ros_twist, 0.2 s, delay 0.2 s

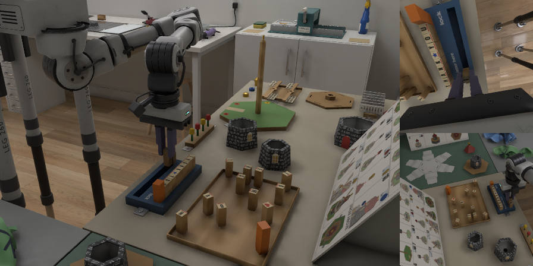R 552 -31 64, 0 0 -100, -100 -3 0, 15. Camera 987 -705 495, -41 80 -43, 89 46 0

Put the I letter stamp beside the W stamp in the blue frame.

twist: {linear: {x: 0.002, y: -0.001, z: -0.039}, angular: {x: 0.00, y: 0.00, z: 0.00}}
gripper: {position: 0.000}
